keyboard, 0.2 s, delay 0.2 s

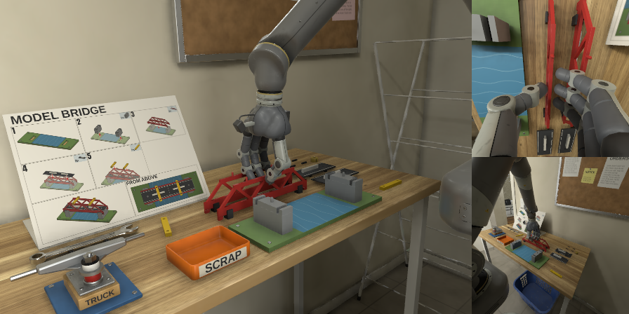R 60 290 885, -6 99 8, -61 -10 79, 11, tips 0 -17 174, 30 17 177, 0 17 177, -30 16 177. Camera 370, -1 27 96, 100 4 0

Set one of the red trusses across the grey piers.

> x8 thumb 0 3 0 index 0 -3 0 middle 0 -3 0 ring 0 -4 0
